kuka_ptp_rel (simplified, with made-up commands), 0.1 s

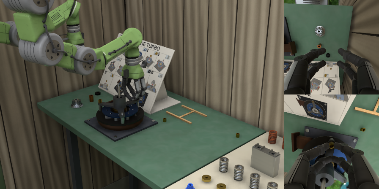R joints -17 8 42 47 140 118 -127, 543 -56 103, 0 0 -100, 25 -97 0, 7, tips 18 -11 146, 18 11 146, -18 5 143, -18 -5 143. L joints 14 -20 78 47 130 134 28, 480 297 186, 0 0 -100, -2 100 0, 29, tips 19 23 147, 18 -22 147, -18 -23 146, -18 23 147. Torso joints 840. Base. Camera -370 -1286 773, 56 72 -40, 78 -62 -3

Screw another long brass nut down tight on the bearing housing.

R: PTP_REL {A1 -0.40, A2 1.17, A3 -1.87, A4 0.82, A5 -0.21, A6 0.30, A7 12.47}
R: GRIP(0.0)
R: SET_index({index_x 0.0, index_y -1.3, index_z 0.6})
L: PTP_REL {A1 -0.01, A2 0.06, A3 -0.04, A4 -0.04, A5 0.00, A6 -0.01, A7 0.02}
L: GRIP(28.8)
